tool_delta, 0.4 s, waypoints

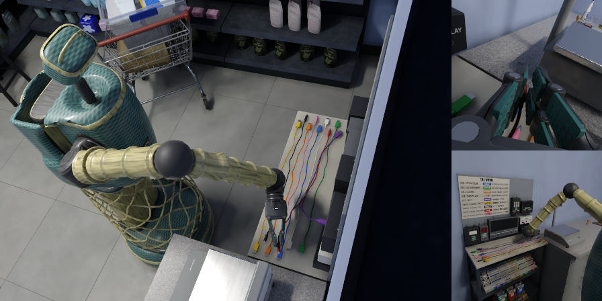R -27 1422 513, -1 31 -95, -100 0 1, 10. Base. Camera 1503, -13 83 54, 99 15 0

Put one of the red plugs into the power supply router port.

R510534472548500484491 B500500500
